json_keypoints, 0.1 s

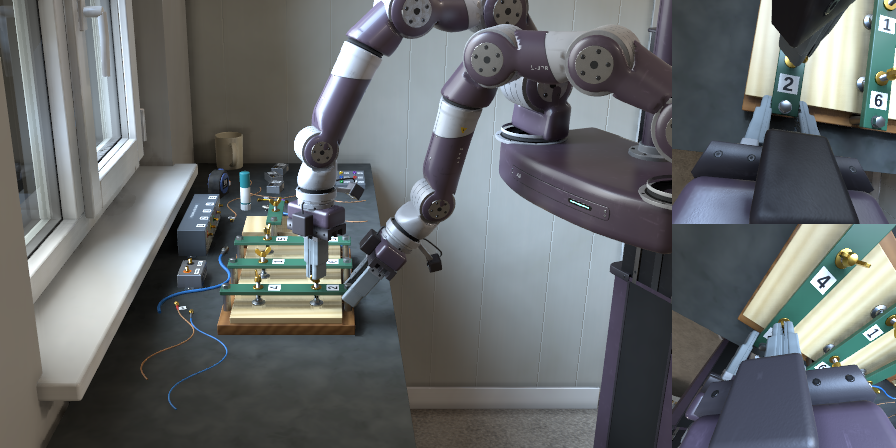R 478 -218 98, 1 1 -100, 45 -89 -1, 3. L 420 -194 55, 57 -24 -79, -39 -92 0, 34. Base. Camera 981 1051 687, -37 -86 -34, -92 39 0
{"right": {"points": [476.8, -219.3, 217.8, 472.8, -207.5, 97.9, 483.2, -228.0, 97.8]}, "left": {"points": [351.4, -164.9, 149.3, 409.2, -218.4, 54.9, 430.0, -168.7, 54.7]}, "base": [0.0, 0.0, 0.000]}

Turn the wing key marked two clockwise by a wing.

{"right": {"points": [477.3, -220.2, 217.7, 477.3, -205.0, 98.0, 477.3, -231.0, 97.5]}, "left": {"points": [351.4, -165.2, 149.1, 415.6, -203.2, 54.6, 423.3, -184.8, 54.5]}}
